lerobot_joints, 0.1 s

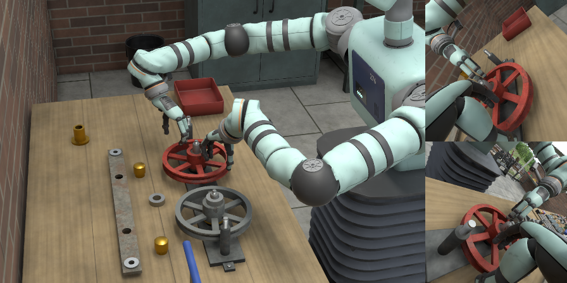R joints 77 44 -57 57 151 -115 -57, 560 -181 79, 0 0 -100, -53 85 0, 54, tips 12 6 105, 18 73 105, 3 73 105. L joints 80 39 -69 107 79 -67 49, 470 -39 79, 0 0 -100, -54 84 0, 54, tips 13 -6 105, 17 -73 105, 3 -73 105. Torso joints 216. Base. Camera 760 1247 970, -18 -83 -53, -98 21 0
{"right_j1.pos": 76.9, "right_j2.pos": 43.8, "right_j3.pos": -56.6, "right_j4.pos": 57.1, "right_j5.pos": 150.8, "right_j6.pos": -114.5, "right_j7.pos": -56.7, "right_grip.pos": 67, "right_thumb_x.pos": 12.2, "right_thumb_y.pos": 6.0, "right_thumb_z.pos": 104.6, "right_index_x.pos": 18.2, "right_index_y.pos": 73.0, "right_index_z.pos": 105.4, "right_middle_x.pos": 3.4, "right_middle_y.pos": 72.7, "right_middle_z.pos": 105.1, "left_j1.pos": 79.6, "left_j2.pos": 38.8, "left_j3.pos": -69.3, "left_j4.pos": 106.6, "left_j5.pos": 79.1, "left_j6.pos": -67.3, "left_j7.pos": 48.8, "left_grip.pos": 67, "left_thumb_x.pos": 12.8, "left_thumb_y.pos": -6.0, "left_thumb_z.pos": 104.7, "left_index_x.pos": 17.3, "left_index_y.pos": -72.9, "left_index_z.pos": 104.9, "left_middle_x.pos": 3.0, "left_middle_y.pos": -72.8, "left_middle_z.pos": 105.1, "t1.pos": 216.1, "forward.pos": 0.0, "left.pos": 0.0, "turn_left.pos": 0.0}

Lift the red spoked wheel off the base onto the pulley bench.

{"right_j1.pos": 76.7, "right_j2.pos": 43.4, "right_j3.pos": -56.6, "right_j4.pos": 56.6, "right_j5.pos": 150.4, "right_j6.pos": -114.4, "right_j7.pos": -57.1, "right_grip.pos": 67, "right_thumb_x.pos": 12.2, "right_thumb_y.pos": 7.4, "right_thumb_z.pos": 104.6, "right_index_x.pos": 18.2, "right_index_y.pos": 71.4, "right_index_z.pos": 105.4, "right_middle_x.pos": 3.4, "right_middle_y.pos": 71.3, "right_middle_z.pos": 105.1, "left_j1.pos": 79.1, "left_j2.pos": 38.7, "left_j3.pos": -69.4, "left_j4.pos": 106.3, "left_j5.pos": 78.6, "left_j6.pos": -67.0, "left_j7.pos": 48.6, "left_grip.pos": 66, "left_thumb_x.pos": 12.9, "left_thumb_y.pos": -7.0, "left_thumb_z.pos": 104.7, "left_index_x.pos": 17.3, "left_index_y.pos": -70.9, "left_index_z.pos": 105.0, "left_middle_x.pos": 3.0, "left_middle_y.pos": -71.2, "left_middle_z.pos": 105.0, "t1.pos": 216.0, "forward.pos": 0.1, "left.pos": 0.0, "turn_left.pos": 0.0}
